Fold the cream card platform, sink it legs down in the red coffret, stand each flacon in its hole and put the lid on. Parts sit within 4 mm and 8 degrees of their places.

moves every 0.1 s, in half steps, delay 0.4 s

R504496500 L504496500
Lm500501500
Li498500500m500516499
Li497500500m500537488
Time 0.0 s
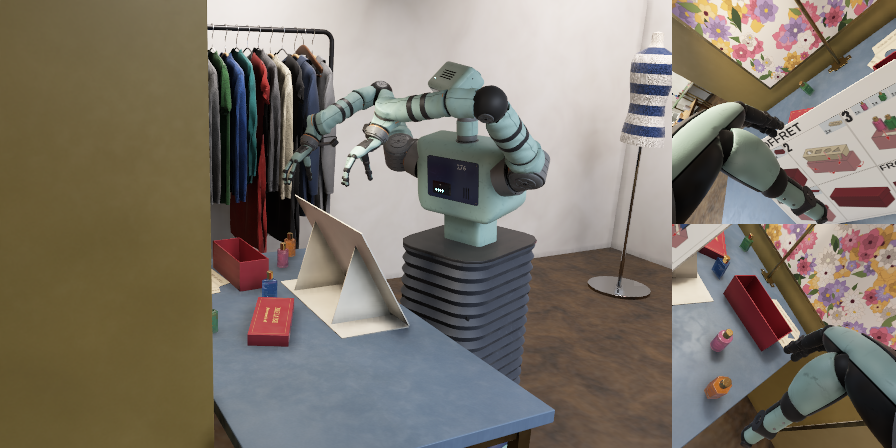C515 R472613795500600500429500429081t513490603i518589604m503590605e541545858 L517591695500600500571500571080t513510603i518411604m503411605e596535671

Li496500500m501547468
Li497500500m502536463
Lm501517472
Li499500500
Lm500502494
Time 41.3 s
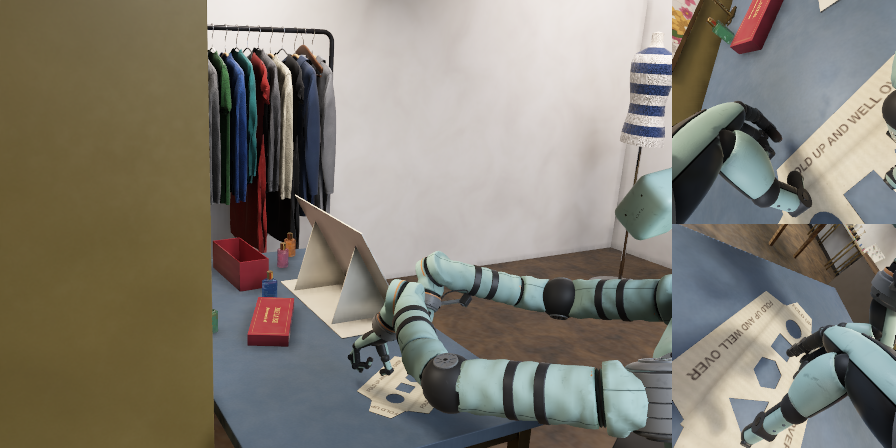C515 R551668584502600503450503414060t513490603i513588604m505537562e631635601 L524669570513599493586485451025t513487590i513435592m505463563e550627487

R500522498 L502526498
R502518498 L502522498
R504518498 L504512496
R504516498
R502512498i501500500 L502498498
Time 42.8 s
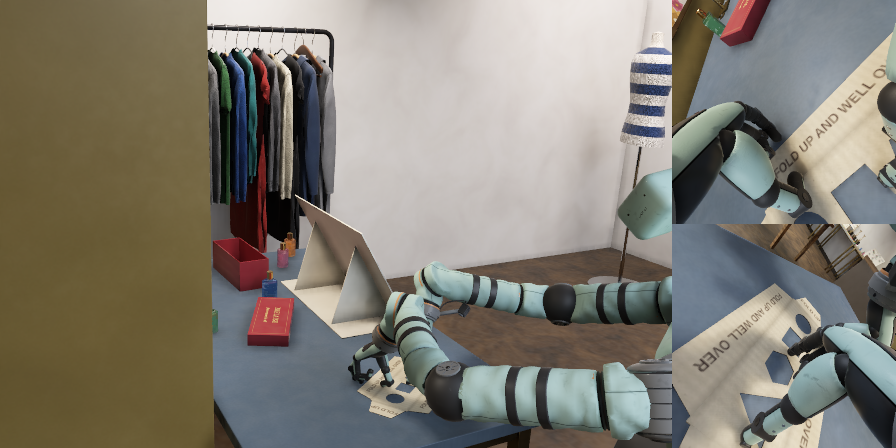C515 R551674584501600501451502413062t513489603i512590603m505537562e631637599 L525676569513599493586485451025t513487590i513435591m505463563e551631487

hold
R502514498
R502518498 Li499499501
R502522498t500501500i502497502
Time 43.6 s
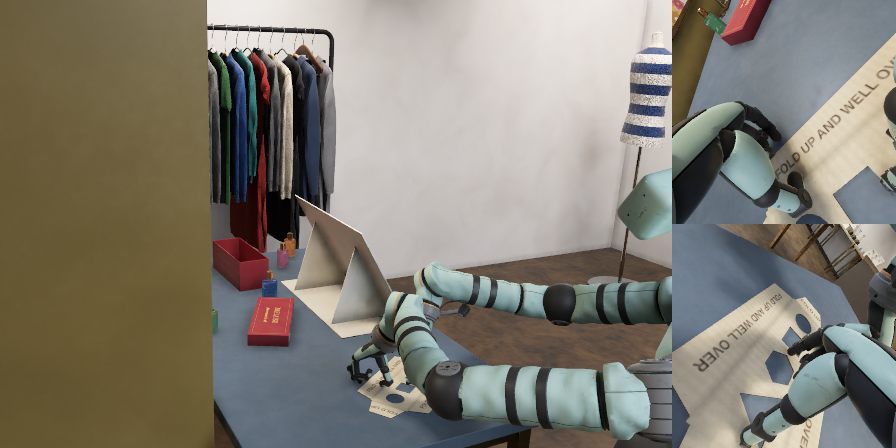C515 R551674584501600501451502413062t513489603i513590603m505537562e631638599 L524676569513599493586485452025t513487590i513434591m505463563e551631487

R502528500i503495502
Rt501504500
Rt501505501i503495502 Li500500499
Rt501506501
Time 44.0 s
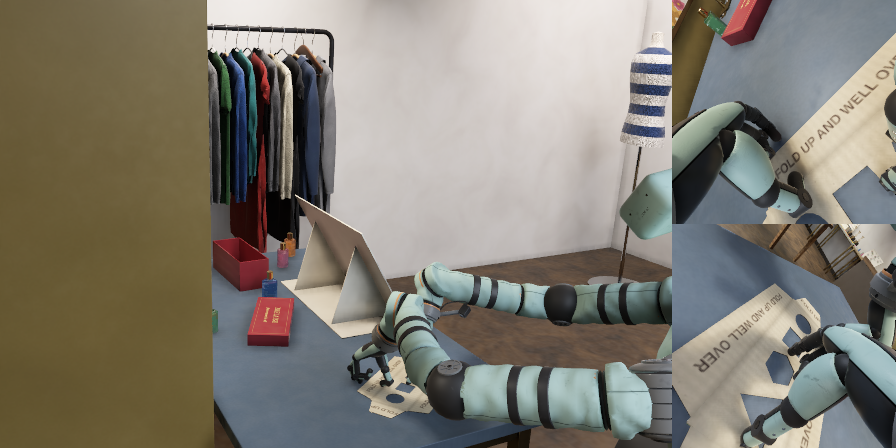C515 R551674584500600501451501413063t512488603i512590603m505537562e631638599 L524675569513599493586485452026t513487590i513434592m505463563e551631487

R502530498504500496500t501507502i503494502
hold
Rt501508502i503493502 L498502500
L498504500i500500501
L498504500i500500501
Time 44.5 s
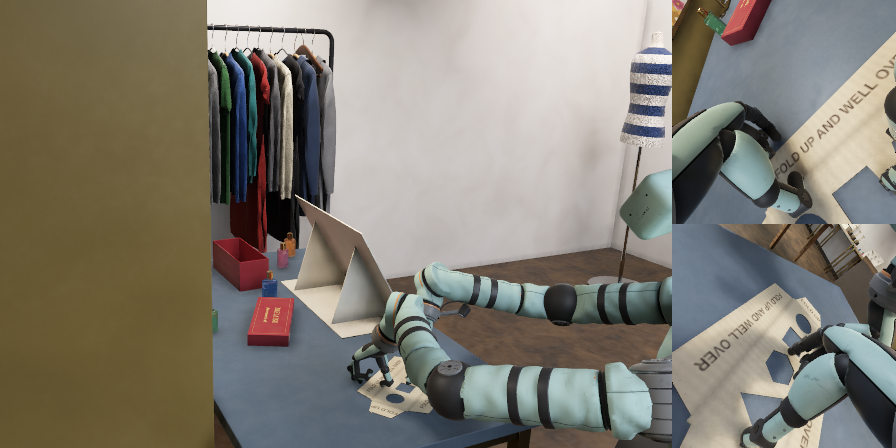C515 R551674584500600501451501413063t513488602i513591603m505537562e631638599 L524676569513599493586485452025t513487590i513434591m505463563e551631487

Ri503492503 L500506500
Ri503491503 L502506498
Ri503489504 L507506495
Rt501507502i503487504 L511504491i500500502
Ri504486504 L513504491
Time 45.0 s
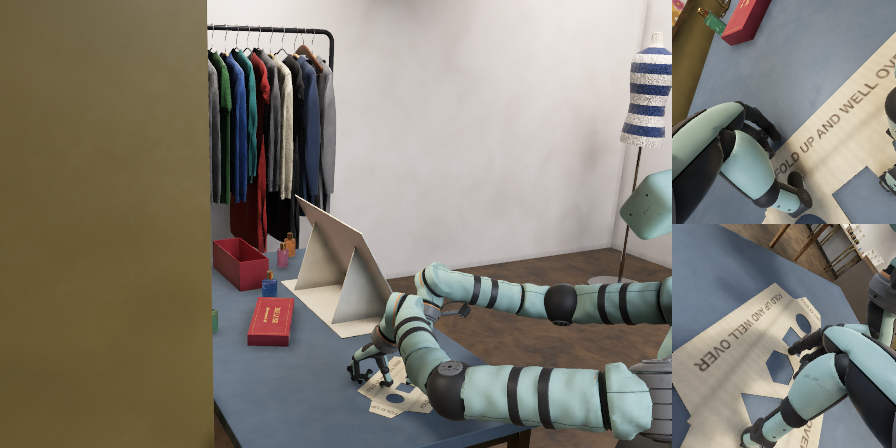C515 R551674584500600502451502413063t513488602i513591603m505537562e631638599 L524676569513599493586485452025t513487590i513435591m505463563e551631487

Ri504485504 L509504495
Ri504484504
hold
L502506498i500503501
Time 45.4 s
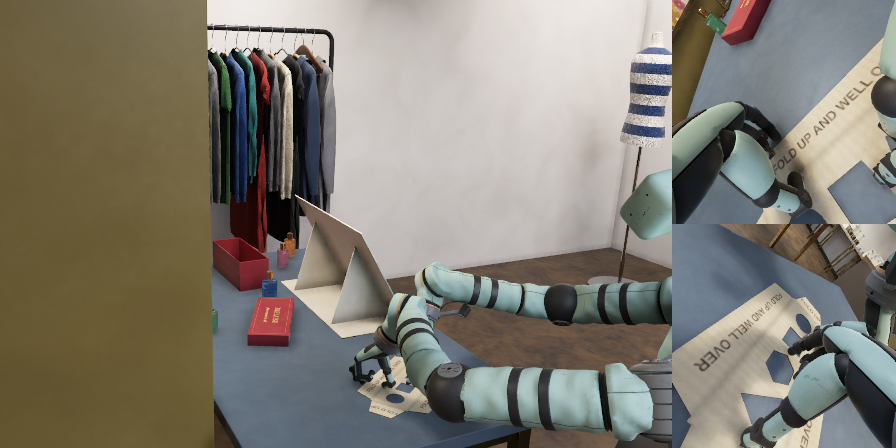C515 R551674584500600501451501413063t513488602i513590603m505537562e631638599 L526676568513599493586486451025t513487590i513434590m505463563e551631486

Rt501507501 Li500504501
Li500505501
hold
L502504498i500506501
L502498498
Ri503485504 L502494498i501507500
L502492498i501508499
Rt500507502 L502488498
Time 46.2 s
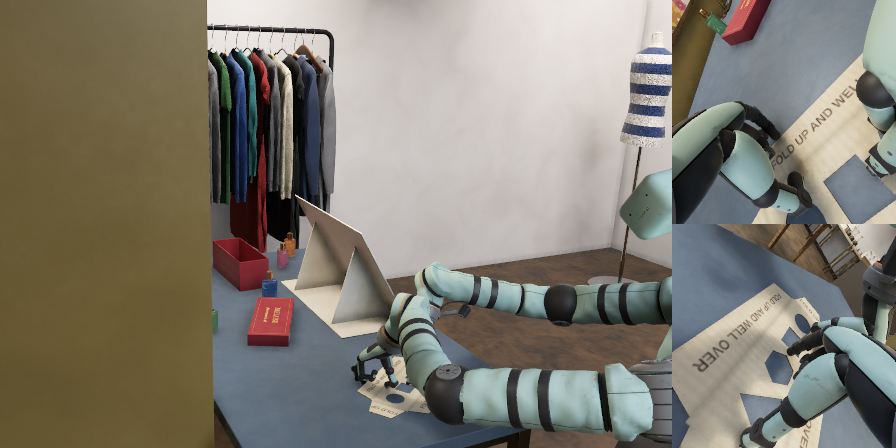C515 R550674584500600501451501413063t513488602i513589603m505537562e631638599 L527676568512599493586486451027t513487590i513431592m505463563e550631485

L502486496i501509498
L506484497
Rt500508502i502485503 L509484495i501509497
Rt500507501 L511484493500500500500i501510496
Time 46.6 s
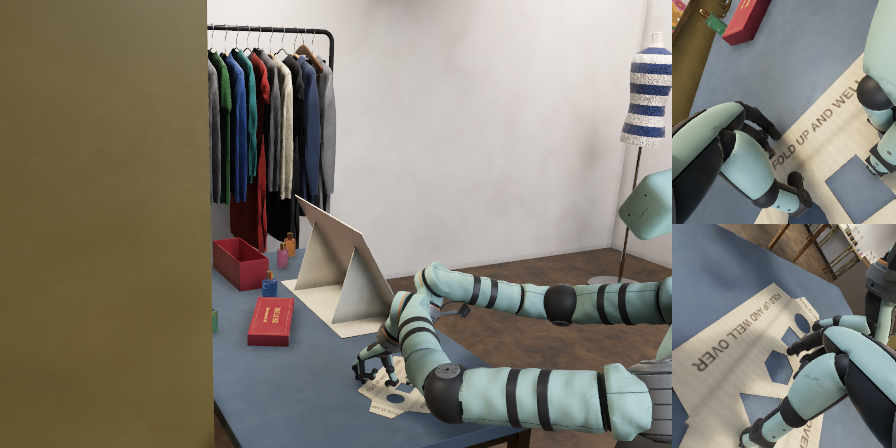C515 R550674584500600501451501413063t513488602i514589604m505537562e631638599 L527674568513599493586485452027t513487590i513431593m505463563e550631485

L517484492
L523488488i501509497
Ri501485504 L527494487i501509498
Rt501507502 L530502485
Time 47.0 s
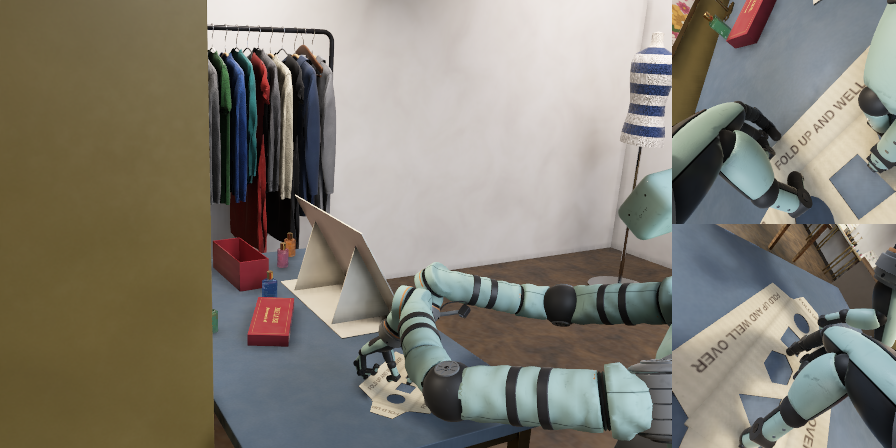C515 R550674584500600500451500413063t513487602i514589604m505537562e631638599 L528671567513599493586485452027t513487590i513432593m505463563e550629484

Ri501484504 L532508485
Rt501508502 L527514487i499501502
L521516490i499498503
Ri501485503 L515514493i498495504
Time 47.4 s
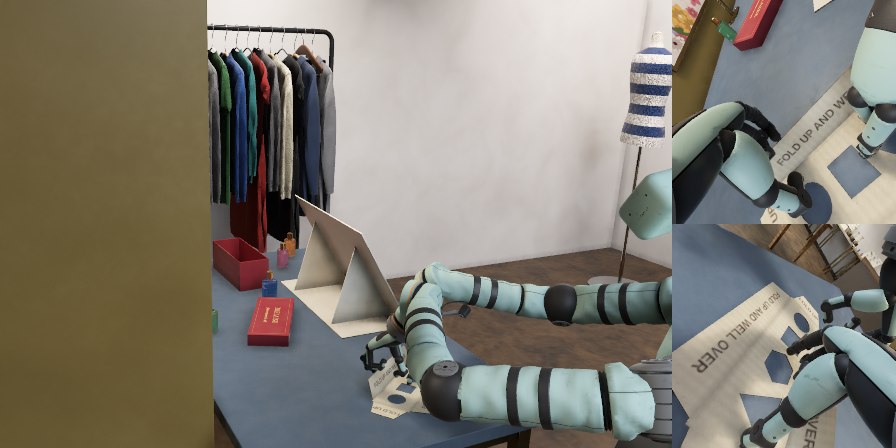C515 R551674584500600501451501413063t512488602i514590603m505537562e631638599 L531667565512599494587487452024t513487590i514436589m505463563e548628482

Li498493504
Rt502507502 Li498492505
Rt503507502 Li498491505
Rm500499501 Li497489505
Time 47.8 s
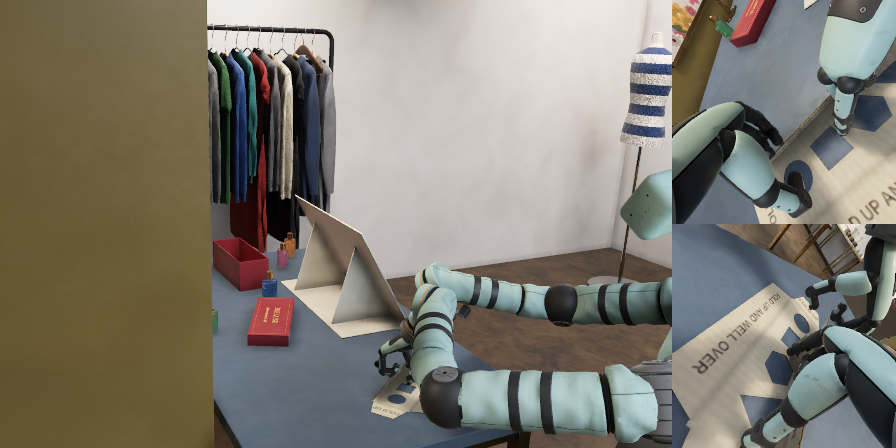C515 R551674584500600501451500413063t512487602i513589604m505537562e631638599 L538668561512599493586486451021t513487590i515443588m505463563e547629479

R500532502 Li497488504
Rt504507502i503485504 L496508502i497487504
L494490503i497486504
Rt504507501 L496466502502500502500i498492501
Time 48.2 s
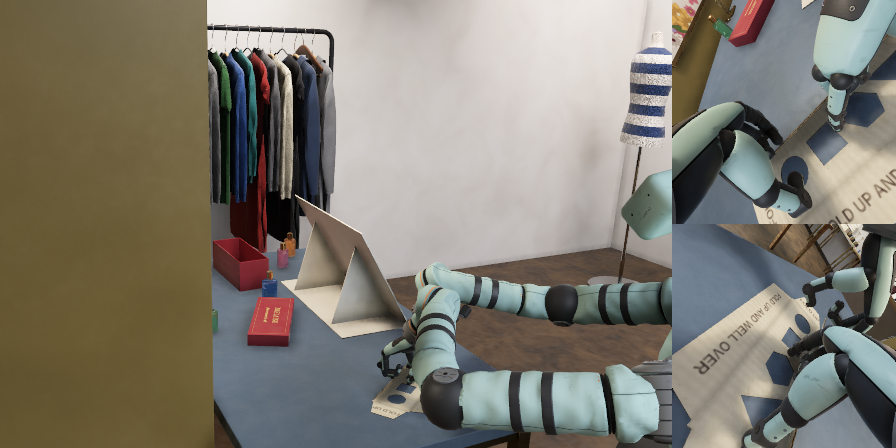C515 R551674584500600501451501413063t511487602i512589603m505537562e631638599 L539668561512599493586486451022t513487590i514441589m505463563e547629478

Rm500501500 L525468488509500515500i499498500
R504532500 L553488475514498525500i500502499
Rt502507502 L563502472515496528500i501507498
L559510475514498525500i501507498
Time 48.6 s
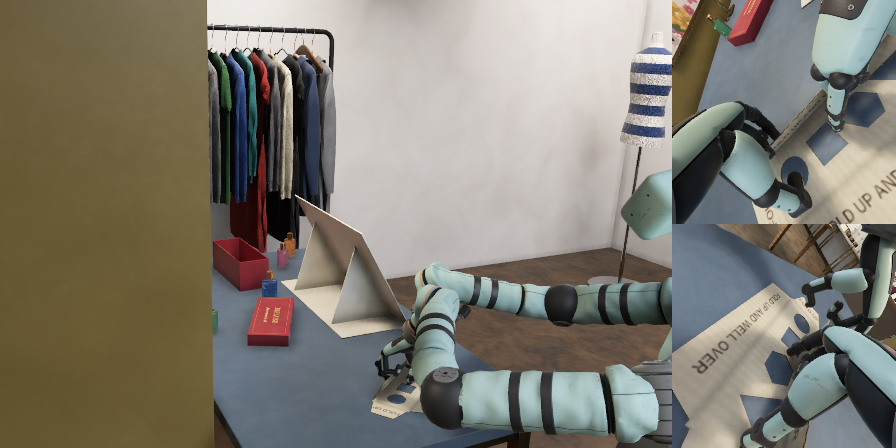C515 R550674584500600501451500413063t513487602i514589604m505536563e630638599 L538668561513599493586485451028t513487590i512428594m505463563e547629479

Ri501485504 L540536484508498517500i501506498
Rt502506501i500485503 L521558492i500503499
L506554497500500500500i500501500
L500540500
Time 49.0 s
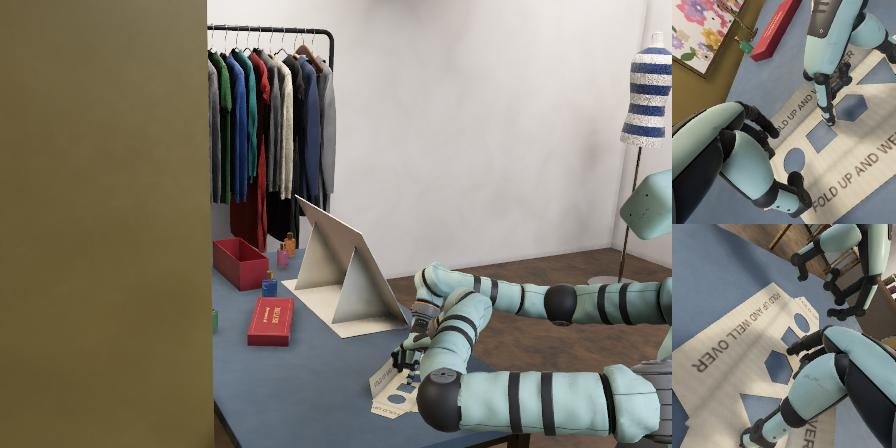C515 R551674584500600501451501413063t513488602i514589604m505537563e631638599 L547664557496600503588505452028t513487590i512428593m505463563e546628474

L498522500
L498508500
hold
hold
